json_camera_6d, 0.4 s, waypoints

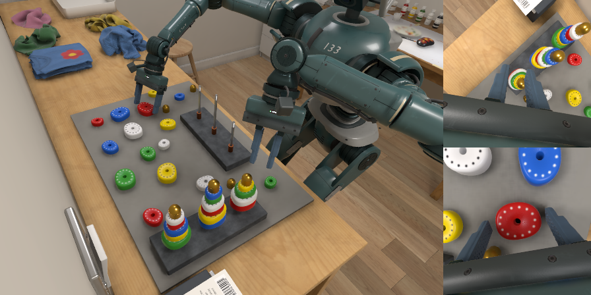R -271 -152 1100, -28 88 38, -82 -43 38, 82. L 83 24 628, -20 91 35, -93 -29 21, 25. Base. Camera 700, 6 -72 -69
{"right": {"position": [-0.271, -0.152, 1.100], "rotation": [-0.503, 0.201, -0.840, -0.816, -0.431, 0.385], "gripper": 0.082}, "left": {"position": [0.083, 0.024, 0.628], "rotation": [-0.294, 0.286, -0.912, -0.934, -0.286, 0.212], "gripper": 0.025}, "base": [0.000, 0.000, 0.000]}

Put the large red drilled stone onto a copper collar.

{"right": {"position": [-0.272, -0.144, 1.108], "rotation": [-0.502, 0.201, -0.841, -0.816, -0.431, 0.385], "gripper": 0.040}, "left": {"position": [0.083, 0.024, 0.628], "rotation": [-0.296, 0.286, -0.912, -0.934, -0.288, 0.212], "gripper": 0.025}, "base": [0.000, 0.000, 0.000]}
